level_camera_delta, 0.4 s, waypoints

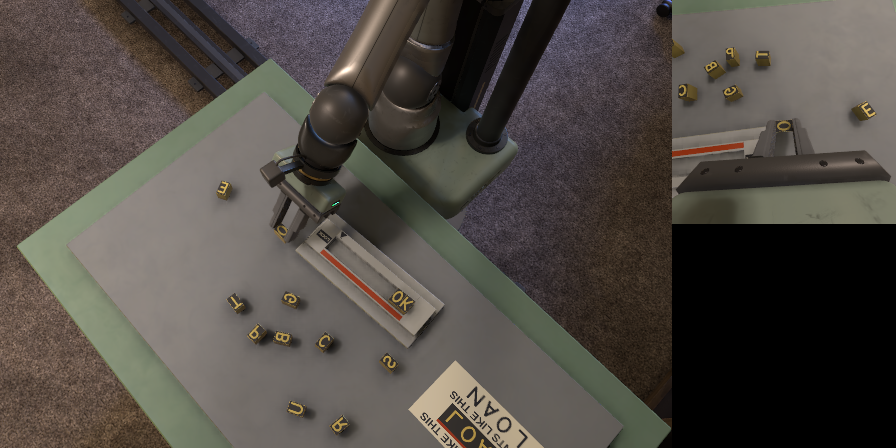R -81 837 327, -38 84 -38, -71 0 71, 23. Base. Camera 1747, 0 93 37, 100 0 0

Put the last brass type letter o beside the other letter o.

R538460478500454500477
